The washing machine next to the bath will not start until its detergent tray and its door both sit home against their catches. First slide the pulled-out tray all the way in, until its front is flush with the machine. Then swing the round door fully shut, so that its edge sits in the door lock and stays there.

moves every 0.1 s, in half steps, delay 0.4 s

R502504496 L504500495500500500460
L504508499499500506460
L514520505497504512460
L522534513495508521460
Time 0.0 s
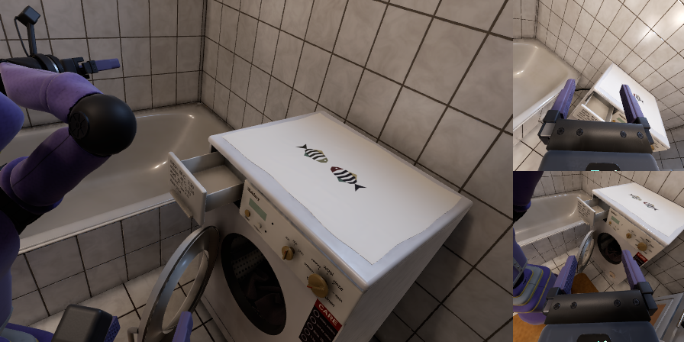C536 R484588294507529595597474501068e432576221 L431568413552507585579459455068e458563342

R506502498 L529546519494512529460
L531556519492516533464
L533560518492520533500
L532562513494522532500
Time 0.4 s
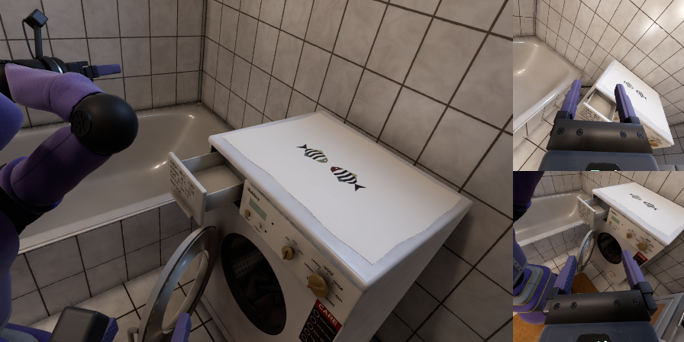C536 R484588294507529595597474501068e432576221 L434574416555515582581467452029e459563344

L530564510495522531500
L530566507494524529500
L531568505493526528500e487500559
L532570499495528526500e483496555
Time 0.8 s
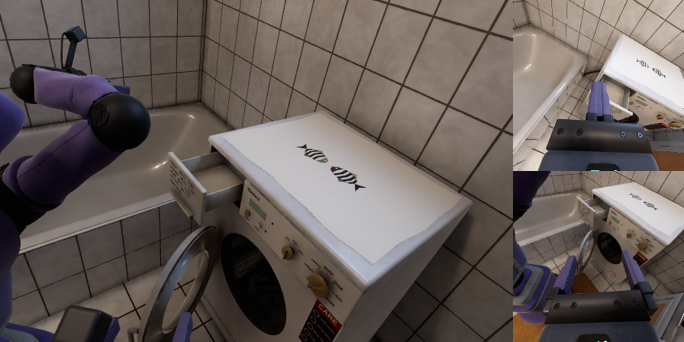C536 R484588294507530595597474501068e432576221 L440586421560532573580482443000e461566352

L532572493495530524500
L532572489495530521500
L532572486494532519500
L531572482495534516500
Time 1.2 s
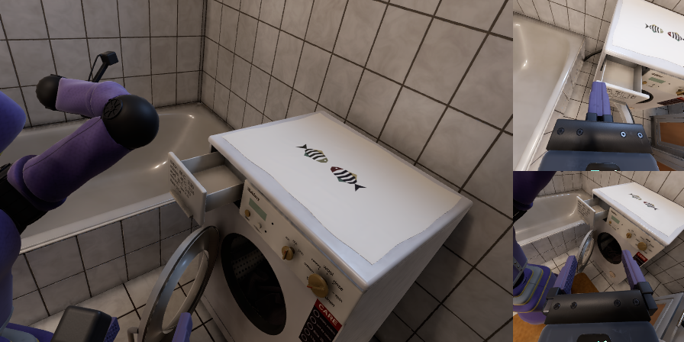C536 R484588294507530595597474501068e432576221 L446602423565548559570495428000e462568357

L531572477495536514500
L531572472496536511500e487518559
L532570466498536507500e480508557
L535566459498538504500e482516556
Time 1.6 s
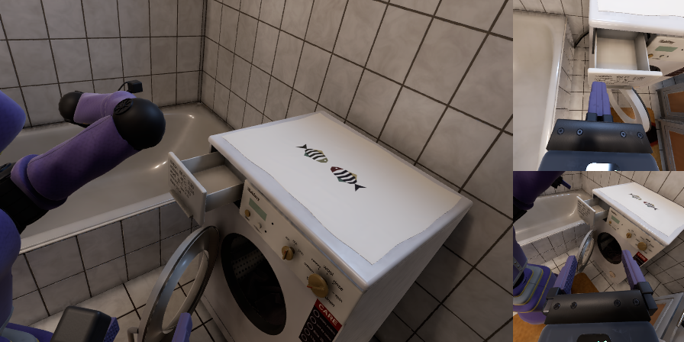C536 R484588294507530595597474501068e432576221 L454620420570561538547501412000e463573363

L534562455498538501500
L530552460499532498500
L523538468499524496500
L515522479499514498500
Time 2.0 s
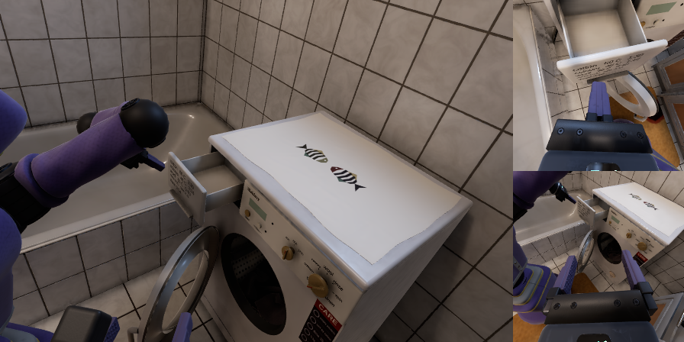C536 R484588294507530595597474501068e432576221 L461636412575564515519501402000e463575369

L507508490
L504502495500500500500
hold
hold
